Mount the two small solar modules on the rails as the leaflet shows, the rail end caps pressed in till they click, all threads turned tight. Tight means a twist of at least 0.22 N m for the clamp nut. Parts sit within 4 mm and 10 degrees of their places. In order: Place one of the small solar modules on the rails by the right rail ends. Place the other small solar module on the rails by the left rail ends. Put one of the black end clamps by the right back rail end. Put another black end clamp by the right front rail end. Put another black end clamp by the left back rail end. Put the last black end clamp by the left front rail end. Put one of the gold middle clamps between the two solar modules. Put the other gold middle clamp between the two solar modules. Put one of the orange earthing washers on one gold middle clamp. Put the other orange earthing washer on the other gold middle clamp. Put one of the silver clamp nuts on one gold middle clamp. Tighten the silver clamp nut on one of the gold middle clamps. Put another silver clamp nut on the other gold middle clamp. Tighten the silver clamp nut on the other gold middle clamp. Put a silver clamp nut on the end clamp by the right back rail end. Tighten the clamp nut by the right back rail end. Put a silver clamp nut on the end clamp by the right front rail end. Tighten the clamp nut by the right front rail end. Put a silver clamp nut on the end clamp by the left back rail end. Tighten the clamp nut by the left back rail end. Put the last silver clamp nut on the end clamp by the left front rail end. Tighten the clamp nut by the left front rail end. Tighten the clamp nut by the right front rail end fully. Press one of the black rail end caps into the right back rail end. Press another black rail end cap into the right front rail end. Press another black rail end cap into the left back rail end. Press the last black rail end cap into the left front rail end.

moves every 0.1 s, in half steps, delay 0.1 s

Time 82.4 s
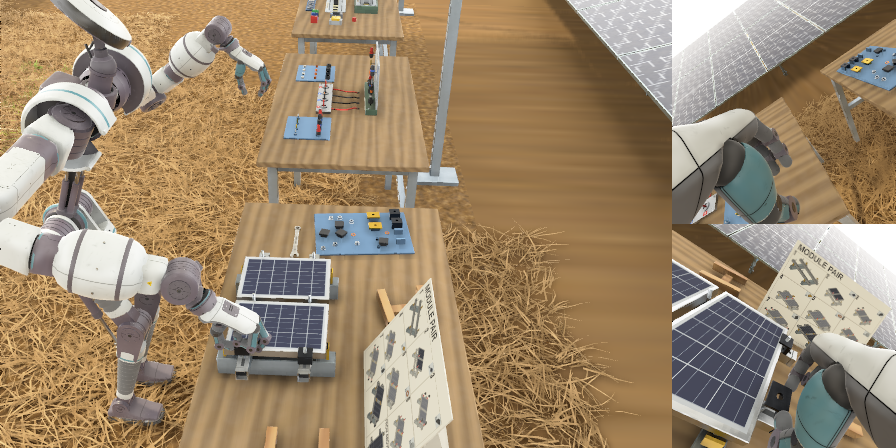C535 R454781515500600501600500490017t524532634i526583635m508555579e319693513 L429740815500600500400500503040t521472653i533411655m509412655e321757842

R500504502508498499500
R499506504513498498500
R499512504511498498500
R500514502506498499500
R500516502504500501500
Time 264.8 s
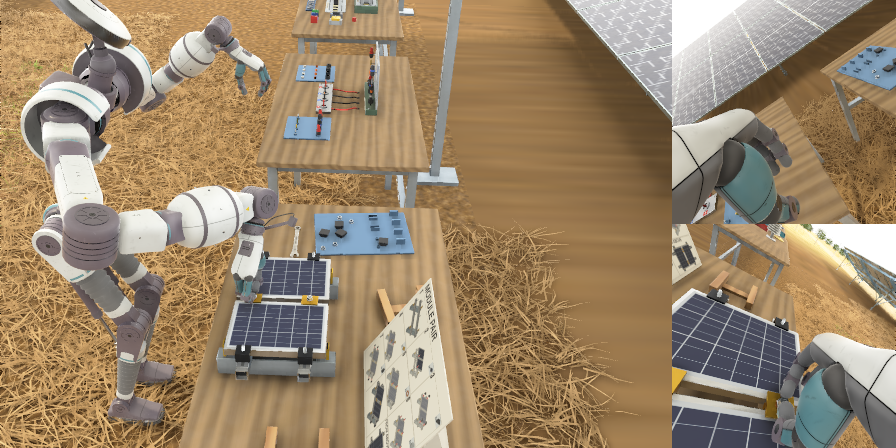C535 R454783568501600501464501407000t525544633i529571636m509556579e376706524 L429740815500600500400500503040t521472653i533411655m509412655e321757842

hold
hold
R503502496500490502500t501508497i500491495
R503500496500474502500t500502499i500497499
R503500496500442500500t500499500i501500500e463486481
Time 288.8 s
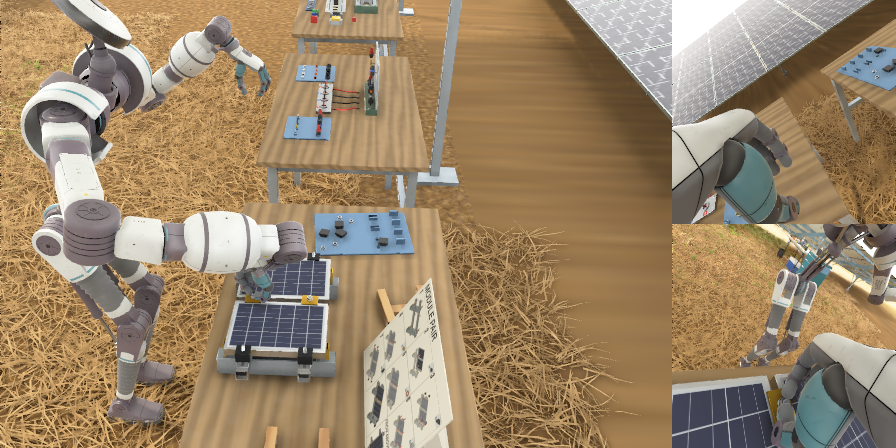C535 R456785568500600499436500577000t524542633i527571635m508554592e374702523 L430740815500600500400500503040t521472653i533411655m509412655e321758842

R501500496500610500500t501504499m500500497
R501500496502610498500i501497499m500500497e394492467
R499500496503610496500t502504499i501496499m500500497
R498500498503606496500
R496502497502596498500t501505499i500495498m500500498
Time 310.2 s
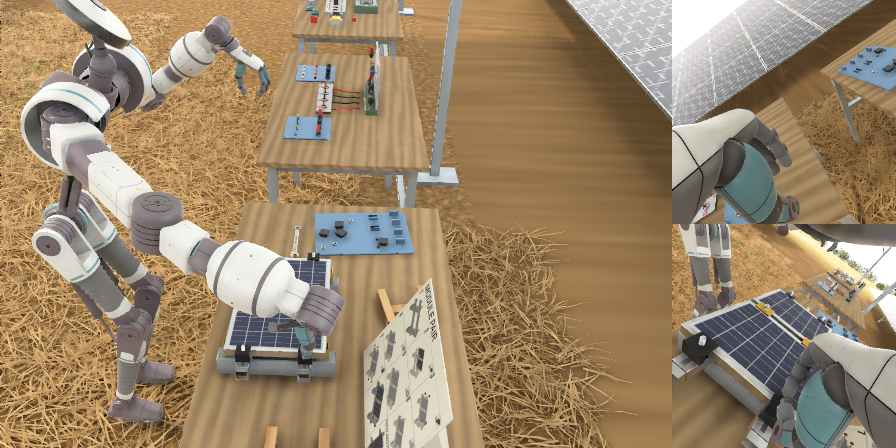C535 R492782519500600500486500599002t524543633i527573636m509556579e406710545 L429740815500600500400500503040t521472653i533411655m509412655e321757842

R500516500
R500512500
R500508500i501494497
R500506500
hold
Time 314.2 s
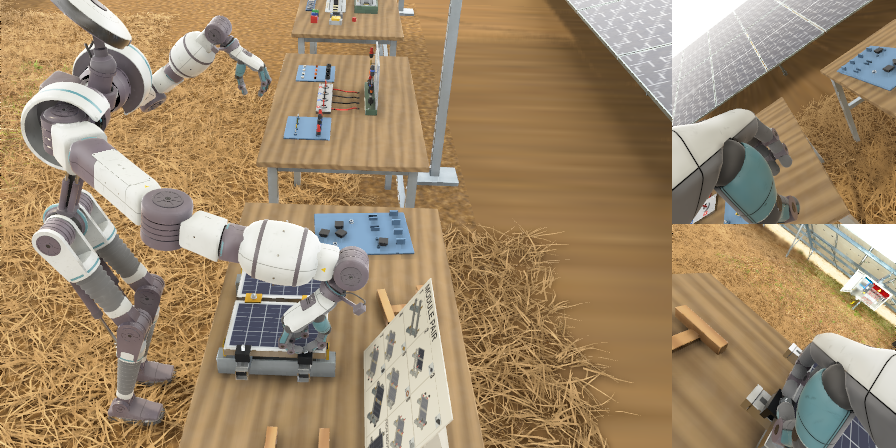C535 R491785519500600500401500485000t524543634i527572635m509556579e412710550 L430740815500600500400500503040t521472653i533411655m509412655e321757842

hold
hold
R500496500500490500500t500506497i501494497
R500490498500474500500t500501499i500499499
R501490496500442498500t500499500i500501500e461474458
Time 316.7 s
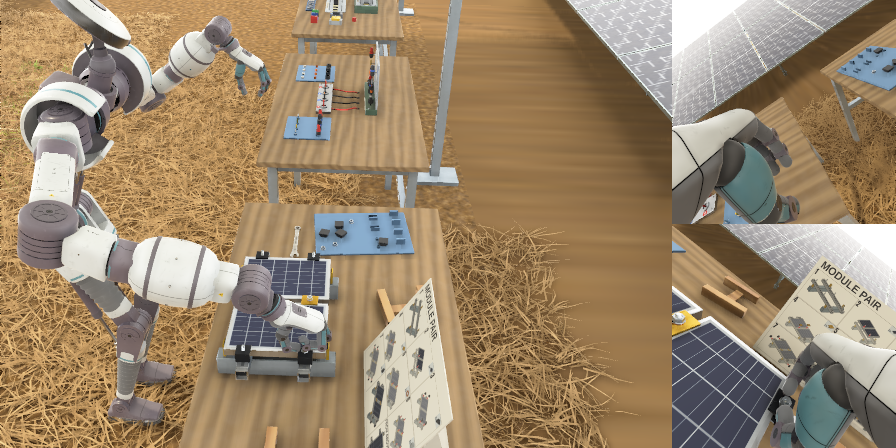C535 R492784518499600499598501521006t524539634i527576635m509554593e358700517 L429740815500600500400500503040t521472653i533411655m509412655e321757842

R504500501502436500500e538542513
R502502500502434500500e545548518
R504498501500424500500e564554528
R502500498500412500500e590560543
R502508502500402502500
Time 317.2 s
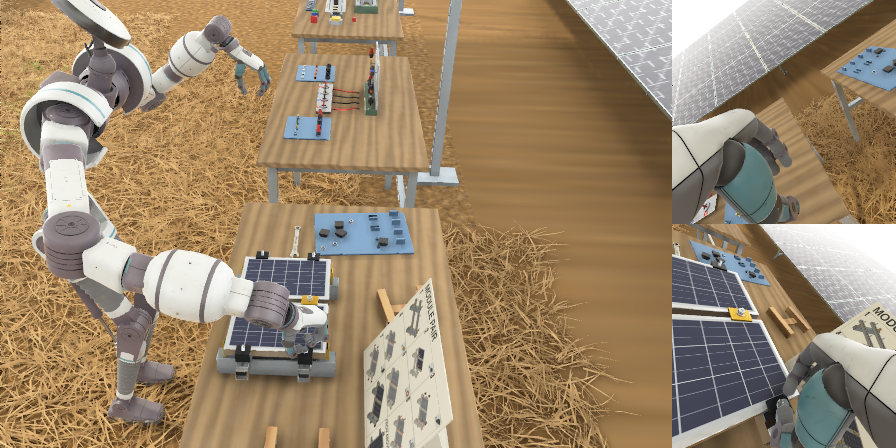C535 R492783518501600499564500577006t524539634i527576635m509554593e372712523 L429740815500600500400500503040t521472653i533411655m509412655e321757842

R501506504499398504500
R503506505499406504500t500503499i500498500
R501504504499430504500t500505499i500495500
R499500504497462504500t500505500
R496498499497500506500t499499500i500495500
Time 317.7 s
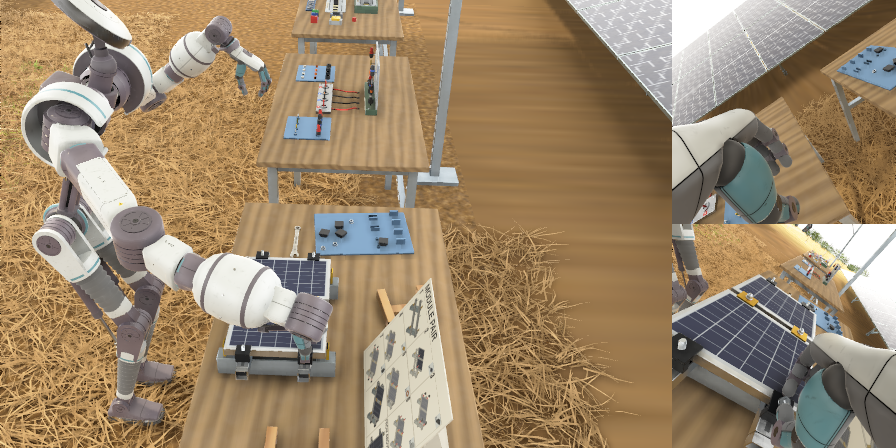C535 R493784519502600501501499600002t525542634i527573635m509554593e399716540 L430740815500600500400500503040t521472653i533411655m509412655e321757842

R498500498497538504500t500501499i500499499
R499502496499574504500t501506496i501495497m500500497e399496431
R497500495500596502500t502512495i502492495m500499496
R497498495500602500500t502513494i502490494m500500496
R496498497501598496500i502489494m500500496e377470439
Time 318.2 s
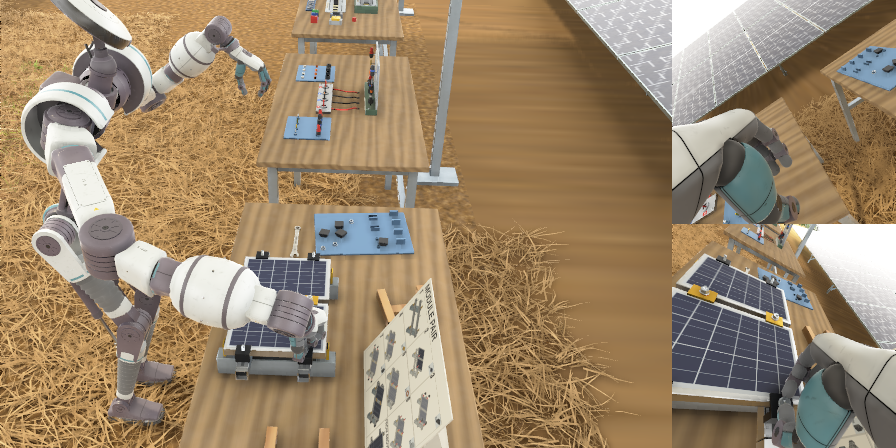C535 R493785518498600499559502581001t523542633i527572635m509554589e376714525 L429740815500600500400500503040t521472653i533411655m509412655e321758842

R496498499503586496500t503513494i502488494m500500496
R496498499503576496500m500500496
R496500499501570496500m500500496
R498500502500566498500
R498500502500564498500m500500496
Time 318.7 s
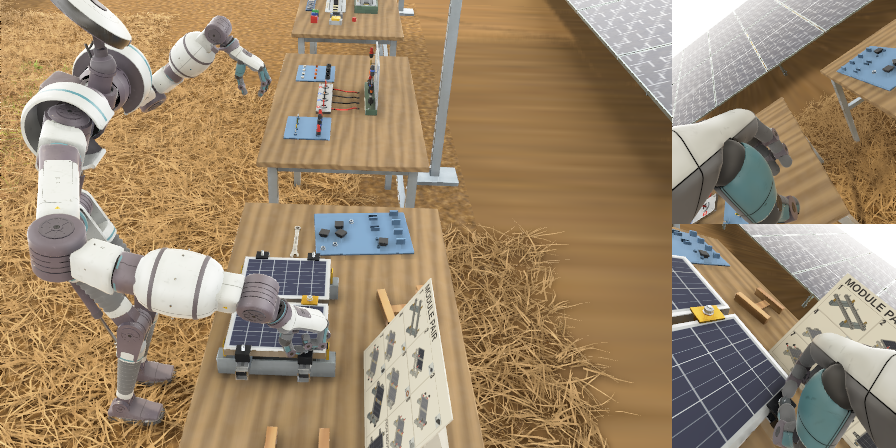C535 R492785518499600500597501526001t523542633i527572636m509554583e358708518 L429740815500600500400500503040t521472653i533411655m509412655e321757842

R498500502500562498500
R498500502500560498500
R498500502500560500500m500501498e494488497
R498500502500562500500
R498500502498564500500
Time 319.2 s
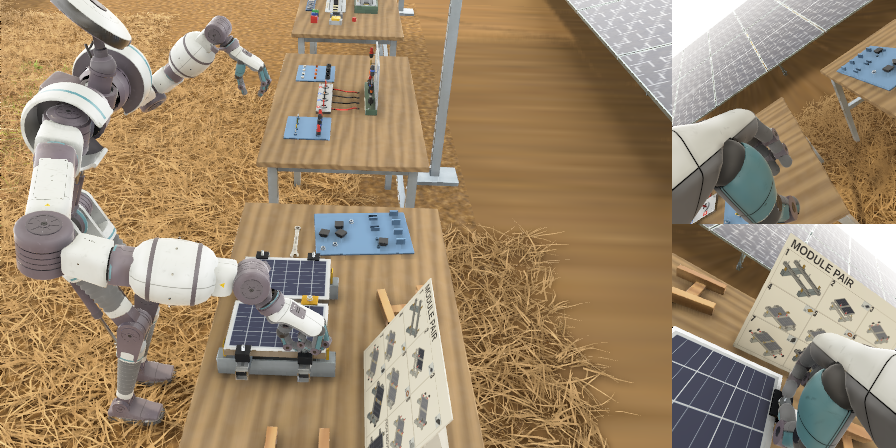C535 R492785518499600501596501472001t523542633i527572636m509555579e354705517 L429740815500600500400500503040t521472653i533411655m509412655e321758842

R498500502498570500500
R498500502498580500500e535502510
R500500502498588500500
R500498502498598500500
R500498502500606500500e588516532
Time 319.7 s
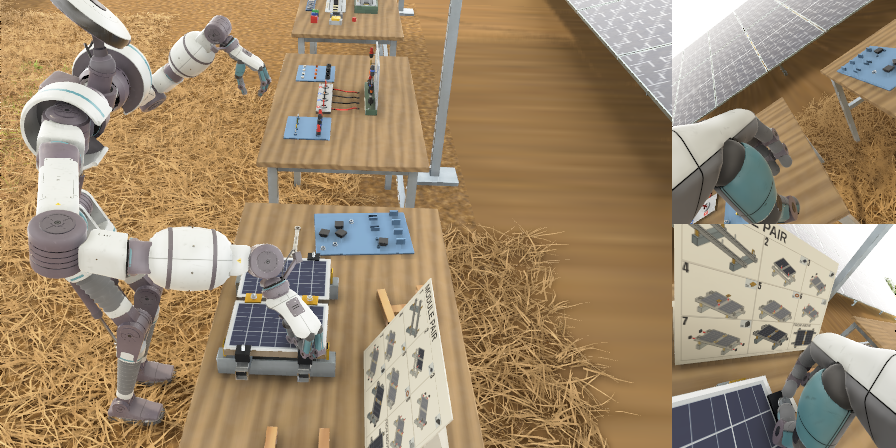C535 R491785518500600501553501415001t523542633i527572636m509555579e364707520 L429740815500600500400500503040t521472653i533411655m509412655e321757842

R502498502500610502500
R502498502498612502500
R504498503498612502500e607522558
R504498501498610502500
R504498501497610504500
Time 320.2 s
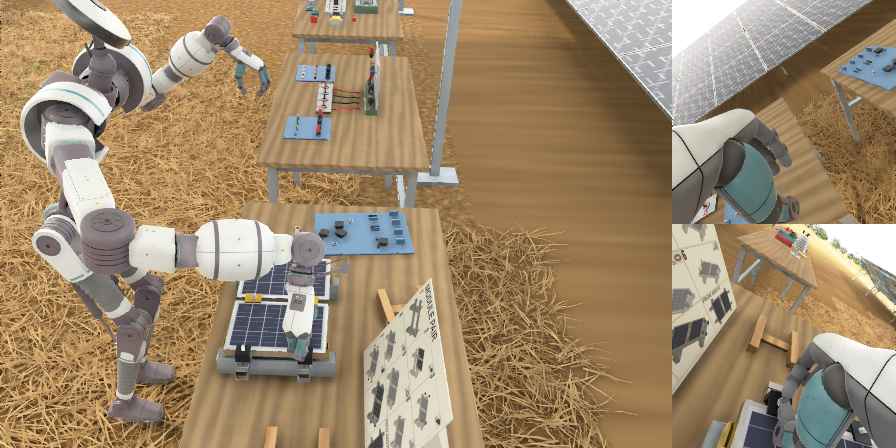C535 R491785519501600502459502409001t522542633i527572635m509555579e388712532 L429740815500600500400500503040t521472653i533411655m509412655e321757842

R504498501497612504500e599520573
R504500501499612504500e596490574
R504500499500604502500e589464569
R505498497498580502500e569466557
R505496497498552502500e545480541
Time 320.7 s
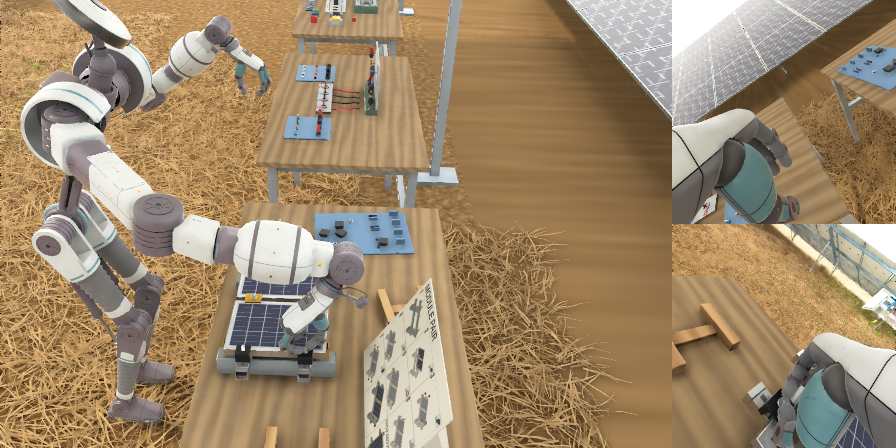C535 R491785519501600501403501475001t523542633i527572635m509555579e410710548 L429740815500600500400500503040t521472653i533411655m509412655e321757842

R503496496498524502500
R503496496498508500500t505513494i502489494
R501498496498502500500
hold
R501496494498498500500t503509496i501492496
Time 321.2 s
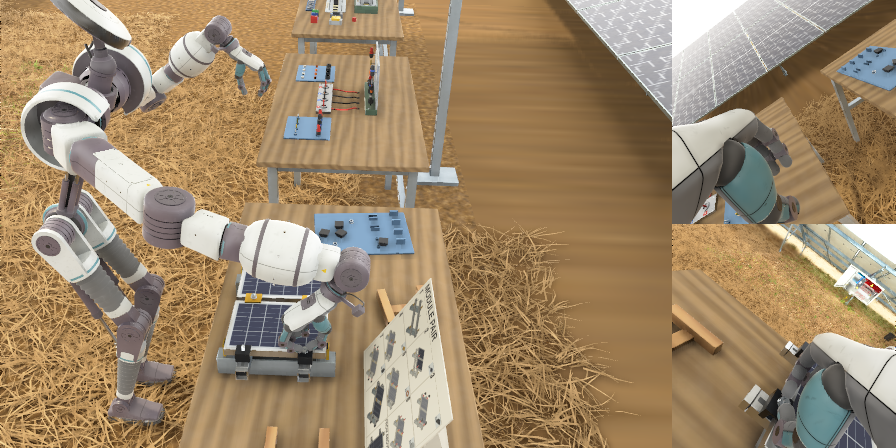C535 R491784520500600500401500486001t523542634i527572636m509555579e412709550 L429740815500600500400500503040t521472653i533411655m509412655e321757842

R501494494498490500500t501503499i501498499
R501492494498474500500t500499500i500501500
R499494494498440500500
R499500496498408500500t499497501e439470442
R498500498498394500500t500497500i500503500m500499503
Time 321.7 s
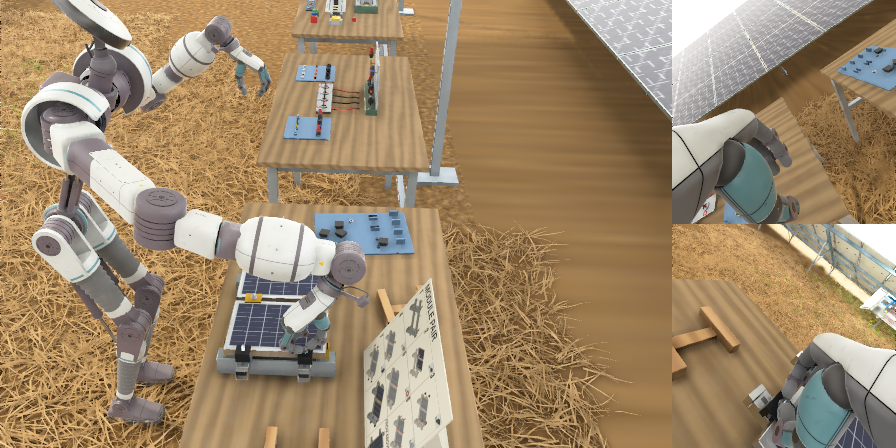C535 R491784518500600500415500448002t523542633i527573636m509555579e405706543 L430740815500600500400500503040t521472653i533411655m509412655e321758842

R498498498500392500500t500497500i499504500m500499506
R496502497500390498500m500500507e409476433
R499500496500390498500t501500500m500500508
R499498496500390498500m500500507
R501500496501390496500m500500506e392488444
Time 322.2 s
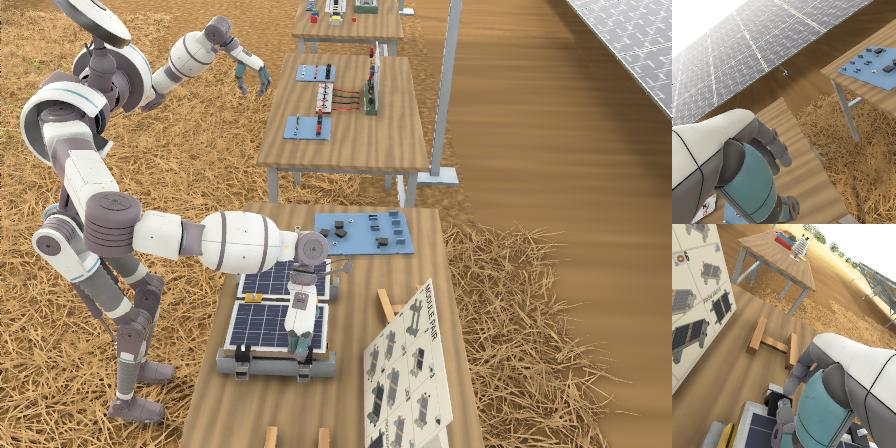C535 R491784518498600500497500400006t524539633i526577636m509554589e382700527 L429740815500600500400500503040t521472653i533411655m509412655e320757842

R501500496501390496500
R500500498501392496500
R503498496501398496500
R503500496503406496500e433492478
R502500498503418496500
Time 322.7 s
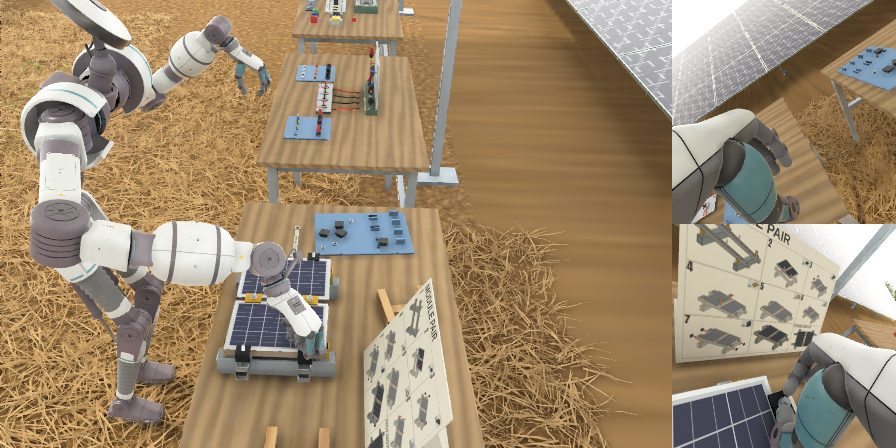C535 R491785518498600499579501439006t524540633i526577636m509554592e360699518 L429740815500600500400500503040t521472653i533411655m509412655e321758842

R504498499503430496500
R503498496502438498500
R503500496502442498500
R503498496504444499500e504498501
R505498497504446499500
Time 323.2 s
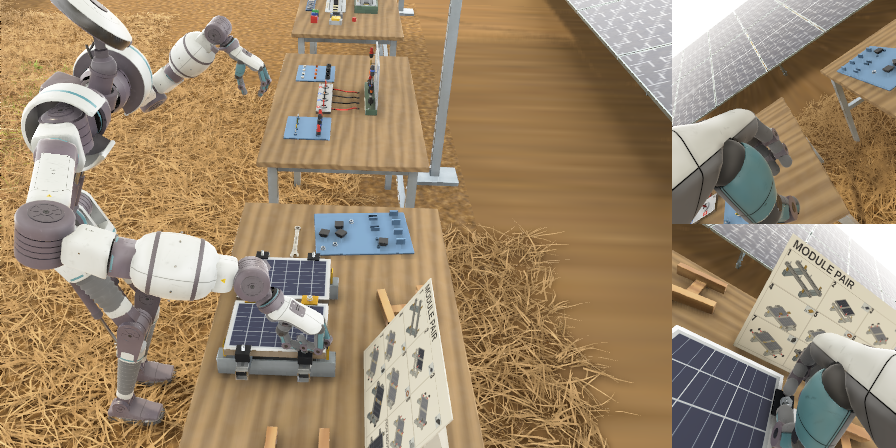C535 R491785518499600499600501493006t524540633i526577636m509554592e356699517 L429740815500600500400500503040t521472653i533411655m509412655e321758842

R505496497502446498500
R502502498500446500500
R504498499500442500500e531526510
R504498501502436500500e536540515
R502500500502432500500e547546519
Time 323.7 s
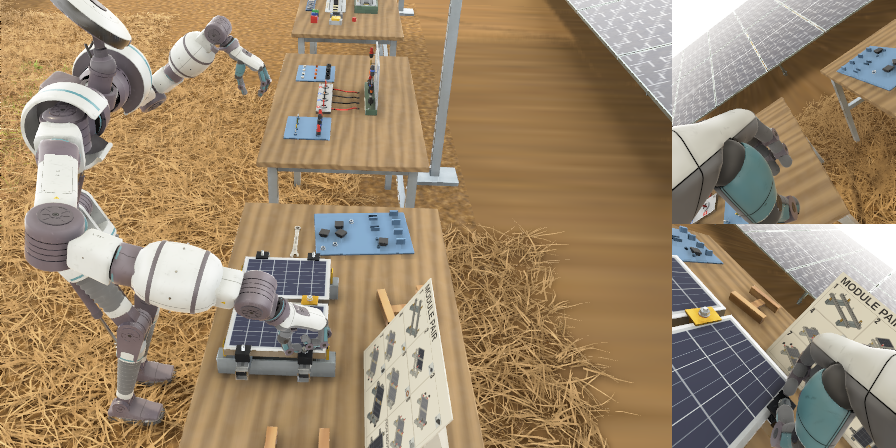C535 R492784518500600499590500543006t524540633i526577636m509554592e362704519 L429740815500600500400500502040t521472653i533411655m509412655e321757842

R504502501500424500500e568556529
R504500501500412502500e591560545
R502504502500402502500
R501508504499396504500
R501504504499406504500t500503500i501496500
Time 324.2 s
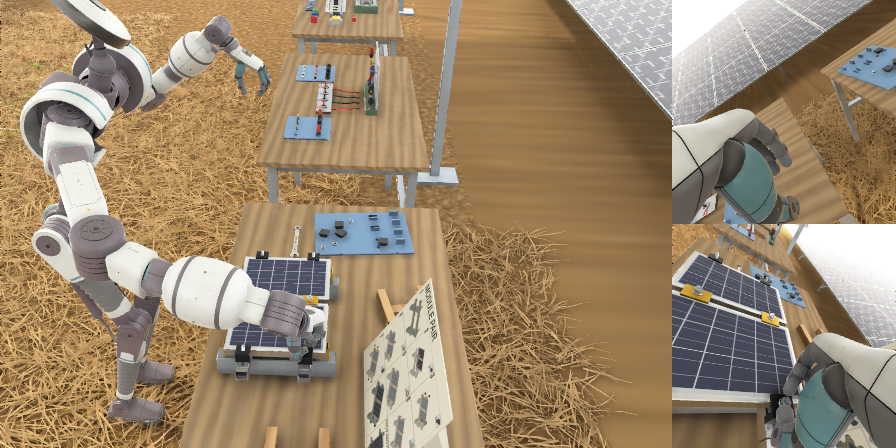C535 R492785518502600500531499595006t524540633i526577636m509554592e386716531 L429740815500600500400500503040t521472653i533411655m509412655e321757842

R501502504499432504500t500505500i501494500
R500498502497466504500
R498496500497504504500t500499500i501494500
R498498498497542504500t500503498i500496498e445496457
R499500496497578504500t501509495i501493495m500500496
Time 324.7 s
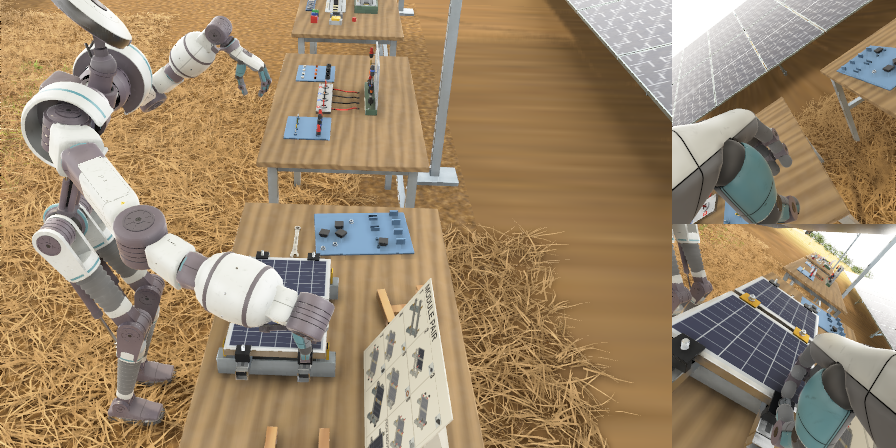C535 R493785519500600500513500599002t524541634i527570636m509554592e395716536 L430740815500600500400500503040t521472653i533411655m509412655e321757842

R499498496500598502500t502514493i502490493
R497498495500602498500m500500496e367480425
R496496497500596498500t502514494i503488494m500500496
R496496499501586496500m500500496e404464456
R498498500501576496500i502487493m500500496
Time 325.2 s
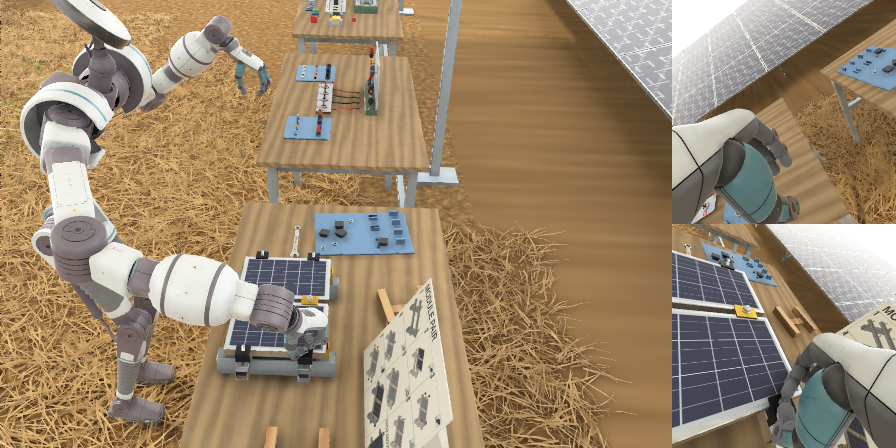C535 R492785518498600499582502557000t523542634i529571636m509555586e366711521 L429740815500600500400500503040t521472653i533411655m509412655e321758842

R498498500501570496500m500500496
R498498500500566498500
R498500500500562498500m500500496
R498500500500560498500
R498500502500560498500
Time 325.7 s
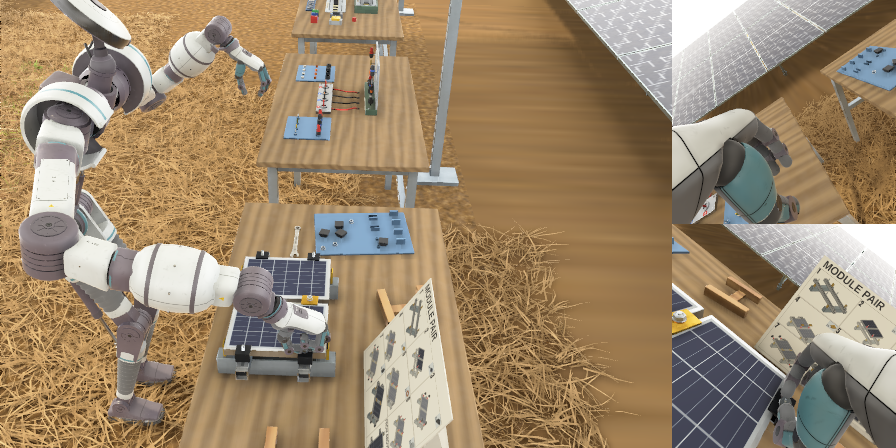C535 R492785518499600500600501508000t523543634i528571636m509555580e356707517 L429740815500600500400500503040t521472653i533411655m509412655e321757842

R498500500500562500500m500501499
R498500500498564500500e500488500
R498498500498564500500
R498498500498570498500
R498498500498580500500
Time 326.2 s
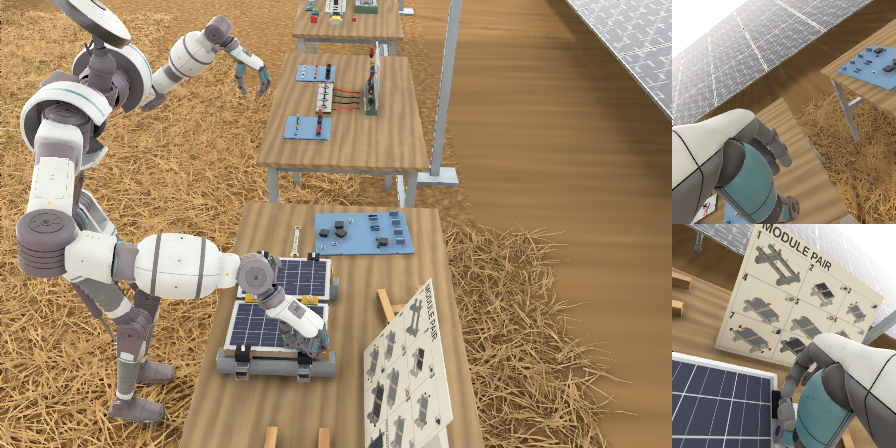C535 R491785518500600501586501448000t523543634i528571636m509556579e356705517 L430740815500600500400500503040t521472653i533411655m509412655e320757842

R498498500498590500500
R500498502498600500500t504511494i501489493e573508523
R500498502498606500500
R500498502498610502500t503510495i501490494m500500501
R502496502500610502500t502509496i501492496m500500502
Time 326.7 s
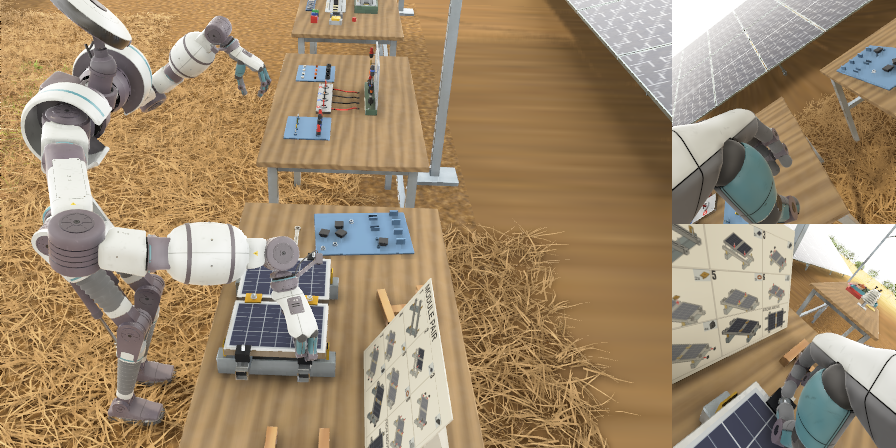C535 R491785518501600501514501401001t525542634i527571636m509556579e374709524 L429740815500600500400500503040t521472653i533411655m509412655e321757842

R502496500498610502500t502507496i501493496m500499503e605518558
R502496500498610502500t502506497i501494497m500499503
R502496500497612504500t502505498i501496498m500499503
R502496500499612504500t502504498m500500503e597518572
R504498501499610504500m500500503e594488574
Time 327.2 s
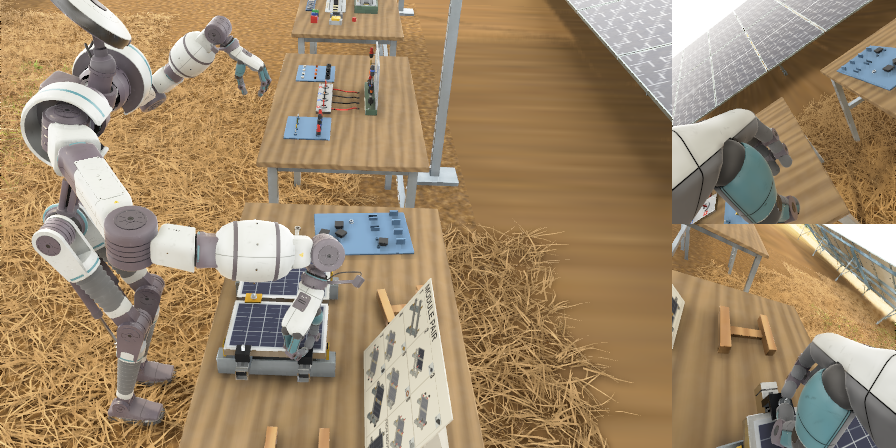C535 R491785519501600501425502433000t525542634i528571636m509554584e398715539 L430740815500600500400500503040t521472653i533411655m509412655e321757842

R504498501498602502500i500496498m500500503e587466571
R504494501498576502500t501505498e565468556
R502494498498548502500
R500496498498522502500m500500501e521492518
hold
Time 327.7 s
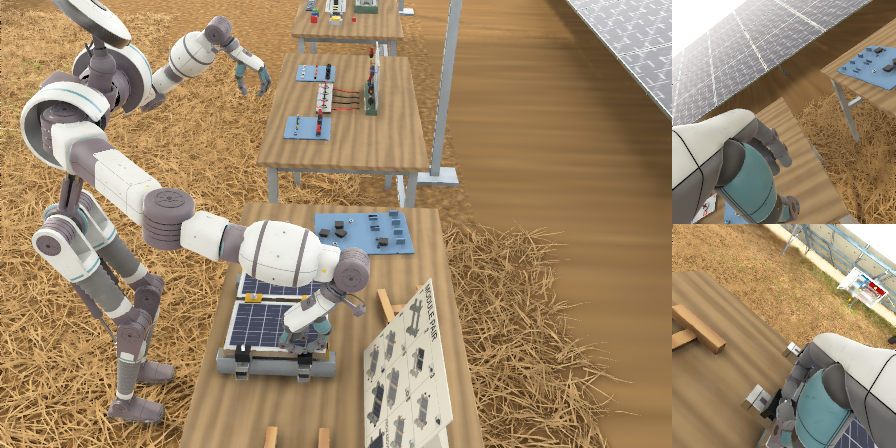C535 R491785519500600500401500485000t525542633i527572637m509554586e411710550 L430740815500600500400500503040t521472653i533411655m509412655e321757842

hold
R500496498500500500500
R500496498500498500500t501502499i501497498
R498494498500490500500t500501500i500499500
R498492498500470500500t500499500i500500499
R498492498500434500500i500501499
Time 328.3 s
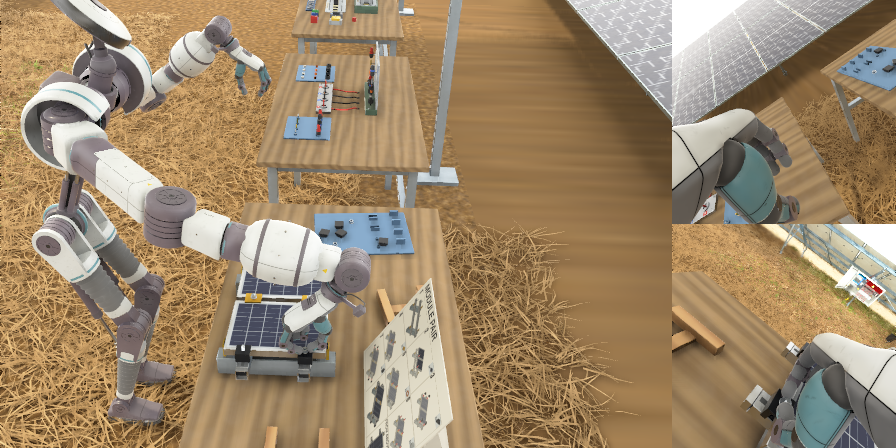C535 R492784519500600500402500481001t525542633i527573638m509554587e411708549 L430740815500600500400500503040t521472653i533411655m509412655e321757842

R498496500500406500500t500498500e436470440
R496502499500392500500t500498500i500502500
R496500497500390498500t500496500i499505500m500500502
R496504497500390498500t500498500m500500504e409476433
R501500496500390498500i500502499m500500504
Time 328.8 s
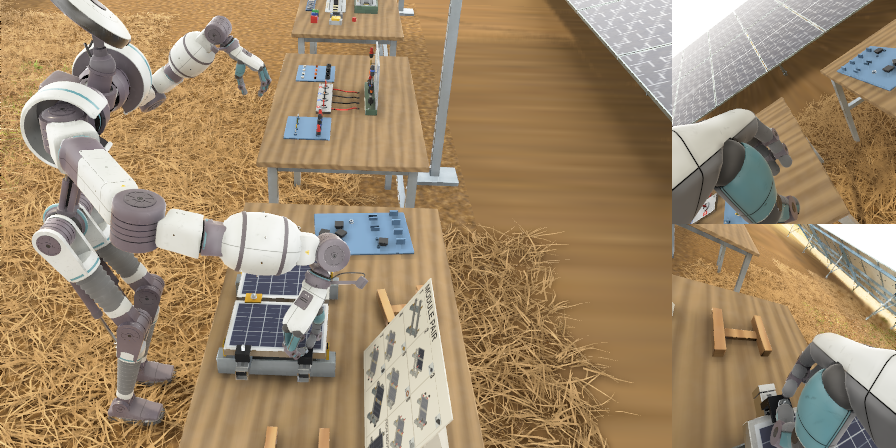C535 R491784518500600500451500413006t525539633i526576636m509554588e391702532 L429740815500600500400500503040t521472653i533411655m509412655e320757842

R500500498500390498500t499501500m500500503
R500500498500390498500m500500502e396490447
R500500498500390498500
R500500498503392496500
R501502496503398496500
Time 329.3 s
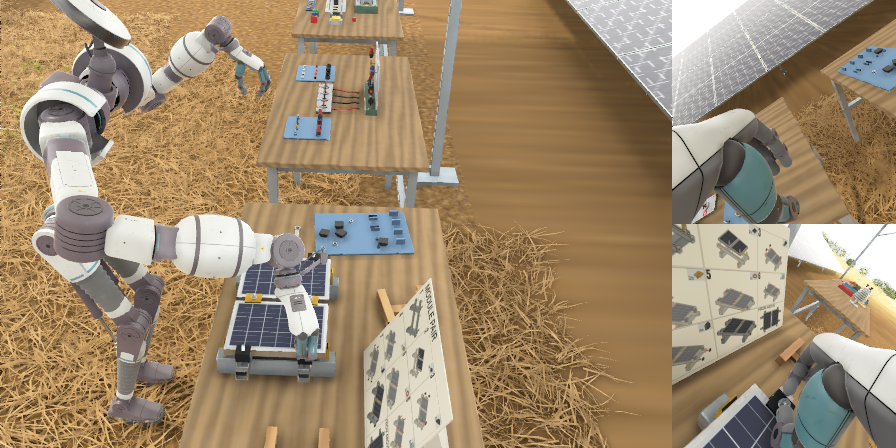C535 R491784518498600499547500412006t524540633i527577635m509554592e367699520 L429740815500600500400500503040t521472653i533411655m509412655e320757842

R503500496503406496500e435492478
R502500498503418496500
R502500498503432496500
R502498498502440498500
R502500498502442498500
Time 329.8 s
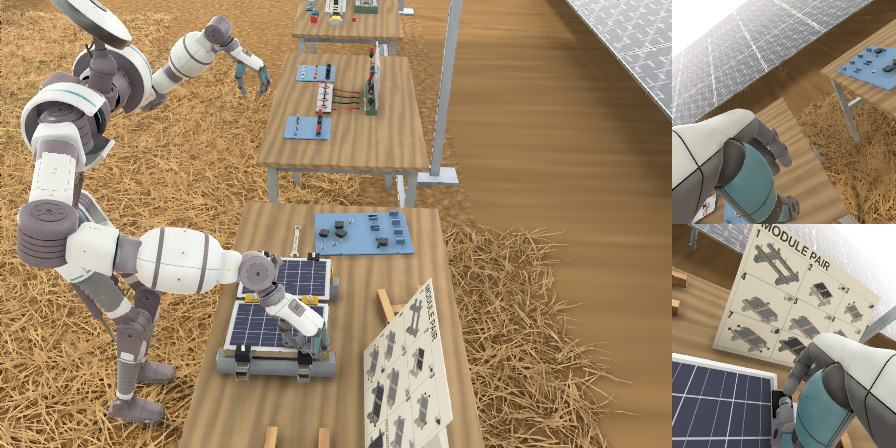C535 R491785518499600499595501468006t524540633i527577635m509554593e356699517 L429740815500600500400500503040t521472653i533411655m509412655e321758842

R503500496502444498500e502498500
R503500496502444498500
R504498499502446500500
R502500500502444500500
R504498501502440500500e531528510
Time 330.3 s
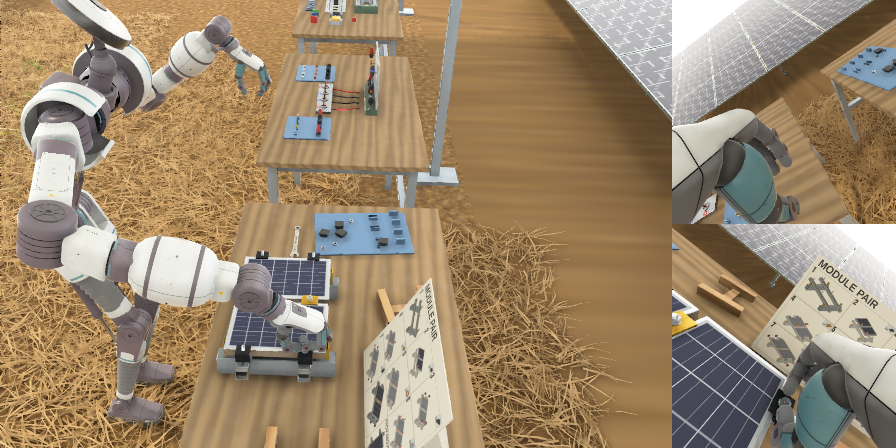C535 R492785518499600499598501518006t524540633i527577635m509554593e358700517 L429740815500600500400500503040t521472653i533411655m509412655e321758842

R504498501502436500500e536542515
R502502500502434500500e549550519
R504500501502422500500e570556531
R502502500502410502500e597560546
R502506502500400502500
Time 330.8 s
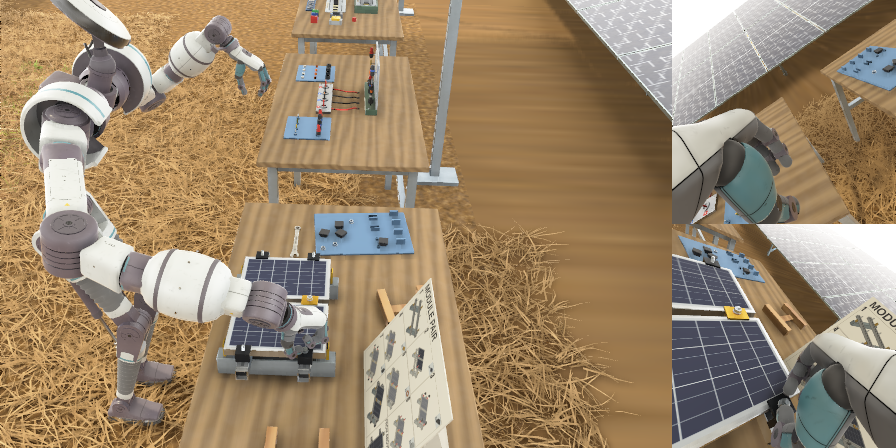C535 R492784518501600499574500567006t524540633i527577635m509554593e368709521 L429740815500600500400500503040t521472653i533411655m509412655e321757842

R501508504500396502500
R503504505499410504500t500503500i500496500
R501500506499436506500t500504500i500495500
Rt500504500i500495500
R498498500497506504500t500499500i500495500
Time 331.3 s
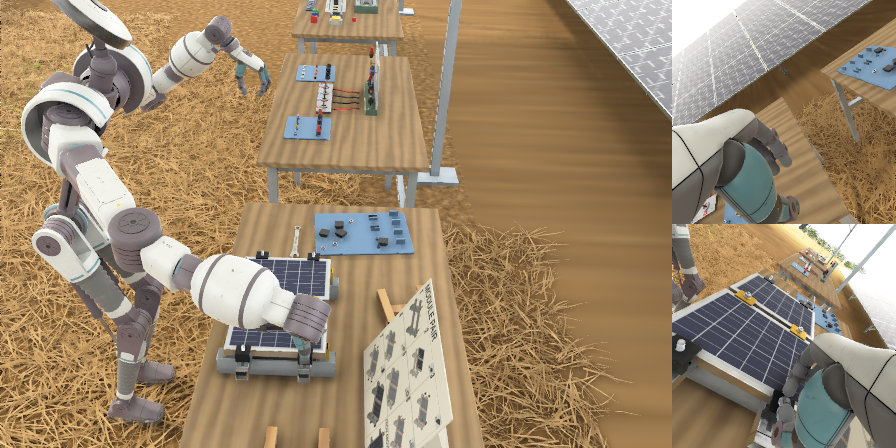C535 R493785519501600501501499600002t524541634i527573636m509554593e399716540 L430740815500600500400500503040t521472653i533411655m509412655e321757842

R498500498497546504500t500500499i500499500e439498456
R499502496500580502500t501505497i501496497m500500499
R497500495500600500500t502511495i502493495m500500496
R497500495500602498500t502513494i502489494e365478427
R496498497501596496500m500500496
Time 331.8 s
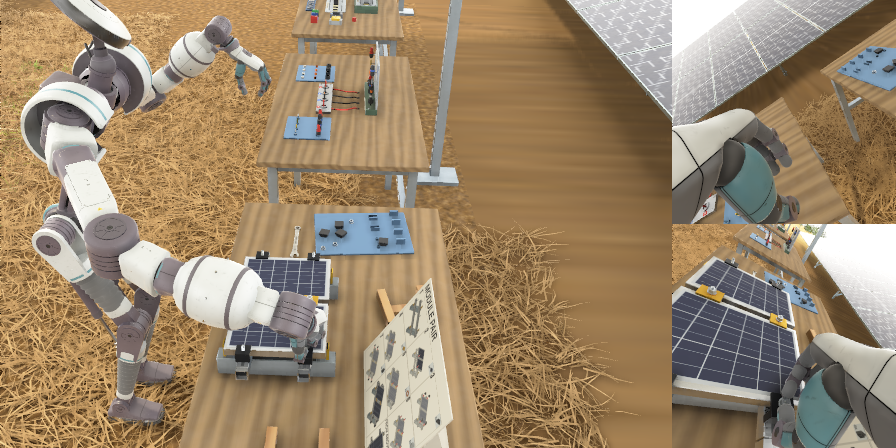C535 R493785518498600499555502584001t523542633i527572635m509554590e375714525 L429740815500600500400500503040t521472653i533411655m509412655e320758842

R496498499503584496500m500500496
R496500499503574496500m500500496e428470471
R496500499502570498500m500500496
R496500501500566498500
R496500501500562498500m500500496
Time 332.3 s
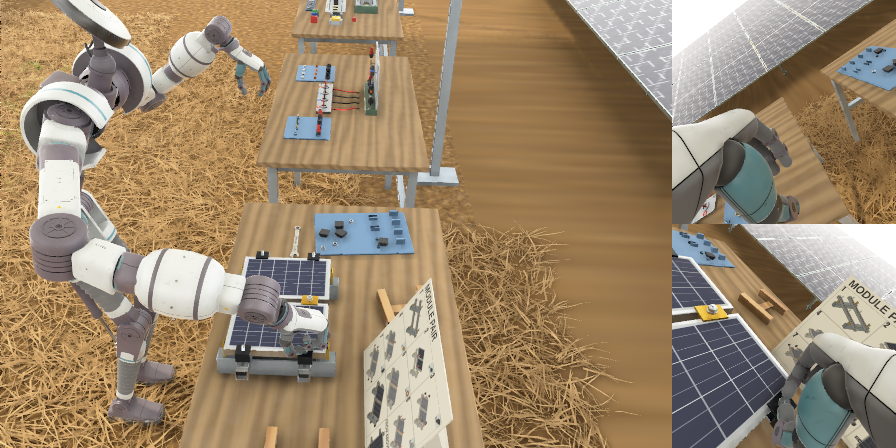C535 R492785518499600500594501534001t524542633i527572636m509554584e360708518 L430740815500600500400500503040t521472653i533411655m509412655e320757842

R496500501500560498500
R498500502500560500500
R498500502500562500500m500501498
R498500502498562500500e500492500
R498500502498564498500
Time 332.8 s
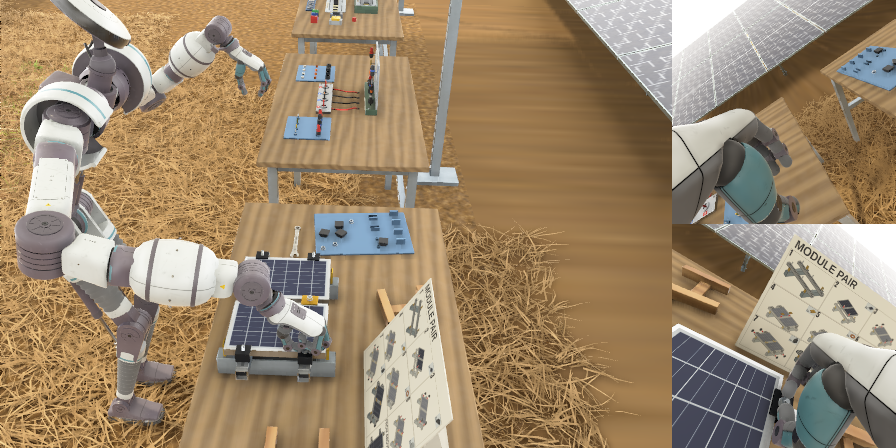C535 R492785518499600501598501480001t524542633i527572636m509555580e354706517 L429740815500600500400500503040t521472653i533411655m509412655e320757842

R498500502498572498500
R498500502500582500500
R500500502500590500500e556508516
R500498502500600500500
R500498502498606502500
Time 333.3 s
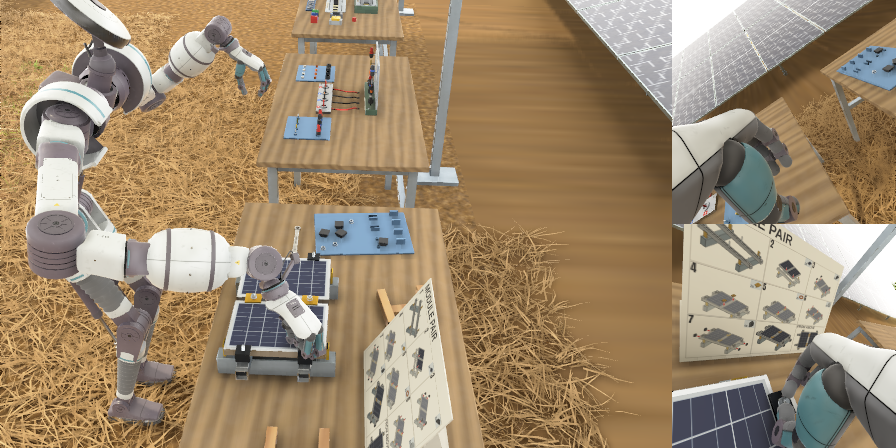C535 R491785518500600501564501423001t524542633i527572636m509555579e361706519 L429740815500600500400500503040t521472653i533411655m509412655e321757842

R502498502498610502500e600518544
R502498502498610502500
R502498502498612502500
R502498502500612502500e604522564
R504498501500610502500
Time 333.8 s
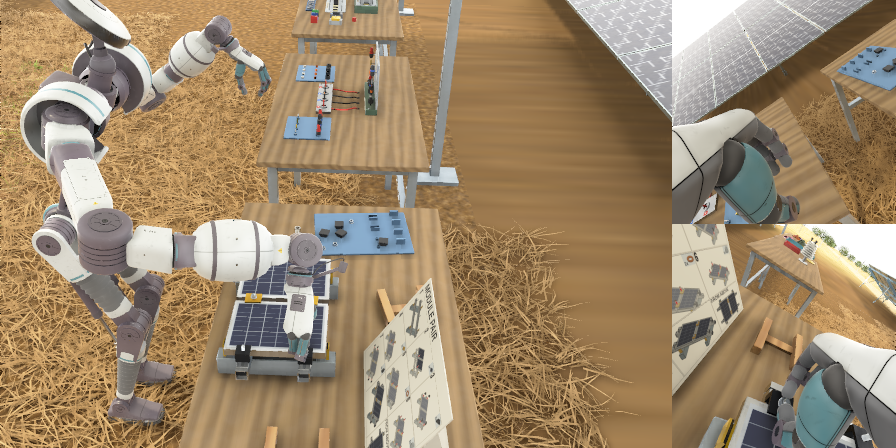C535 R491785519501600501464501407001t524542633i527571636m509555579e389713532 L429740815500600500400500502040t521472653i533411655m509412655e321757842

R504498501500610502500e595516570
R504500501499610504500e594490574
R504498501499600504500e587468571
R504498499498574502500e563470554
R502496498498546502500
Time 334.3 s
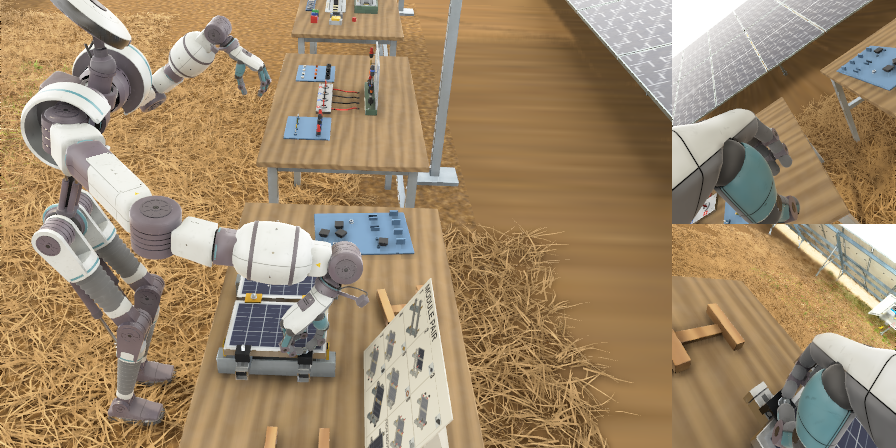C535 R491785519500600501404501472001t524542633i527572636m509555579e410710548 L429740815500600500400500503040t521472653i533411655m509412655e321757842

R503496496498522500500
Re509494508
hold
R501498496
hold
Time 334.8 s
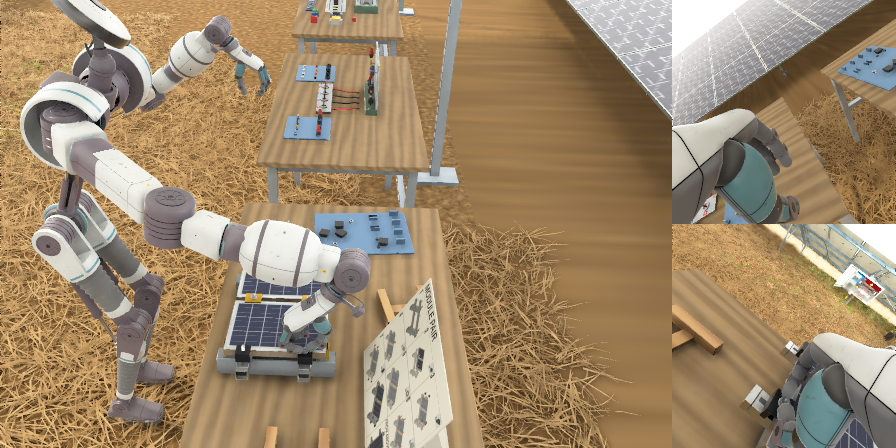C535 R491785519500600500401501486001t524542633i527572636m509555579e412710551 L429740815500600500400500503040t521472653i533411655m509412655e321757842

R501496496500498500500t501507497i501492496
R501494496500488500500t500501499i500499499
R501492496498466500500t500499500i500501500
R501494496498430500500
R498498498498400500500t500498500i500502500e432468435
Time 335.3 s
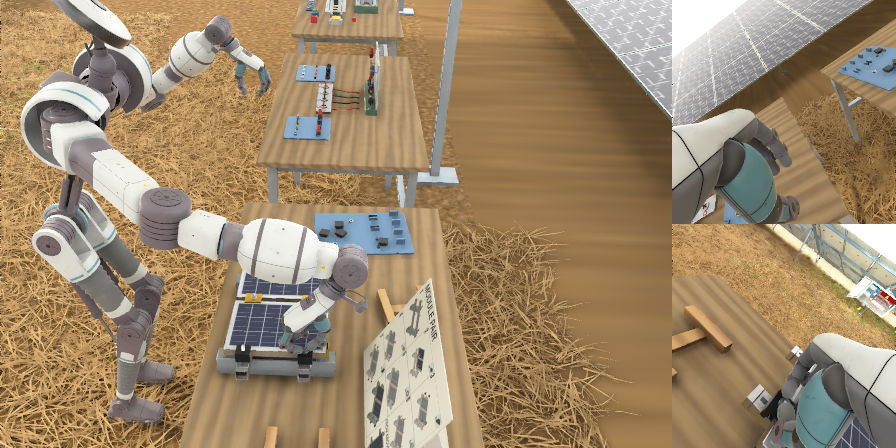C535 R492784519500600500408500461002t524542633i527573636m509555579e407708546 L430740815500600500400500503040t521472653i533411655m509412655e321757842

R496500497498386500500t500498500
R496500497500386498500t500496500i499503500
R497500495500386498500t500498500i499503500m500499506e405474432
R499500496500386498500m500498509
R500500498500384498500t501501500m500498509
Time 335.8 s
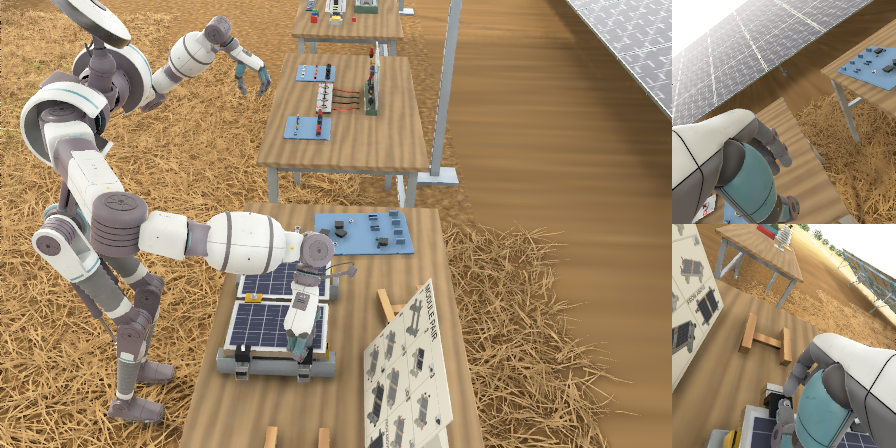C535 R491784518499600500486500401006t524539633i526576636m509554585e385700528 L429740815500600500400500503040t521472653i533411655m509412655e320757842

R501502496500384498500m500500507e390494446
R501500496501386496500m500501505
R501500496503392496500e405494465
R503496496503406496500
R503496496503420496500
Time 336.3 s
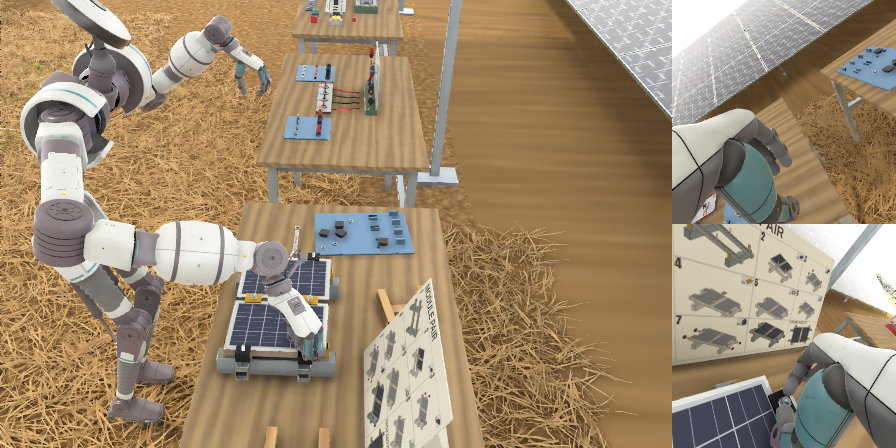C535 R491784518498600499570501428006t524540633i526577636m509554592e364700519 L429739815500600500400500503040t521472653i533411655m509412655e321758842

R500504498502428498500e461496489
R502500498503436496500
R504498499503442496500
R503502496504444499500
R503500496504444499500
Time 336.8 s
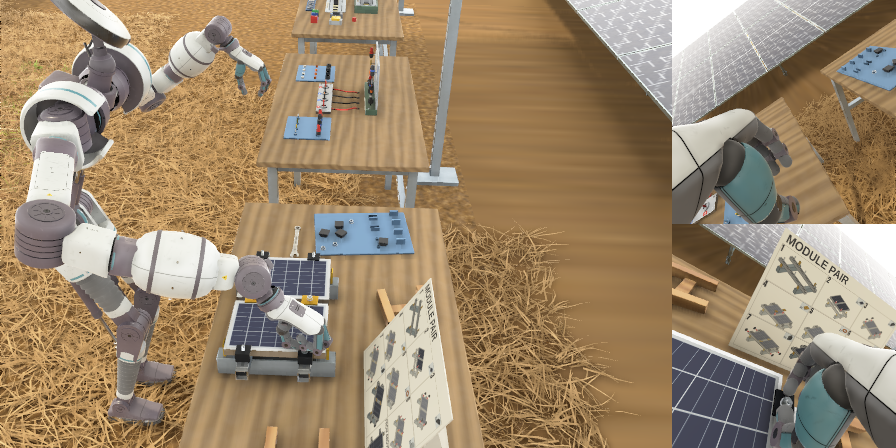C535 R491785518499600499599501486006t524540633i526577636m509554592e356699517 L429740815500600500400500503040t521472653i533411655m509412655e320757842

R505500497502446498500
R504500499502446500500
R504500499502446500500
R502502498502446500500t500501500i501498499
R502502498500452500500t500505500i501494499
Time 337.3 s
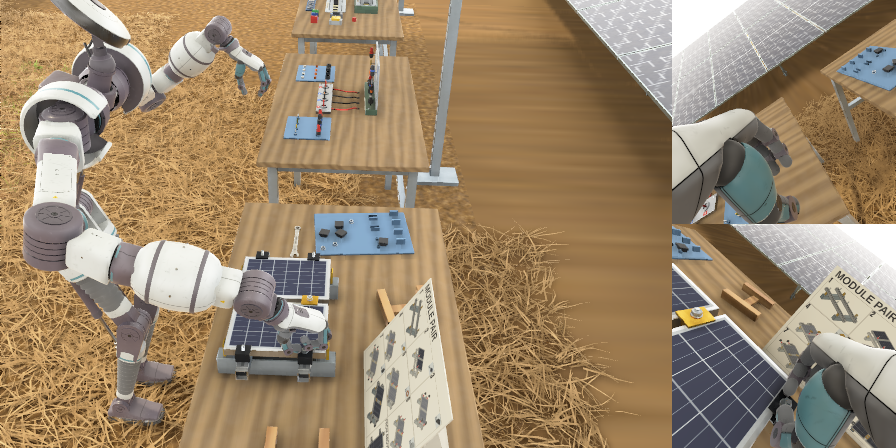C535 R492785518500600500595500530006t524540633i526577636m509554592e359701518 L429740815500600500400500503040t521472653i533411655m509412655e320757842

R502500500500460498500i501495500
R502500500500488500500i500495500
R500500500500520502500t500501499i500499499
R498502500500542502500t500505497i501494497m500500498
R498502498500552500500t501511494i502491494m500499496
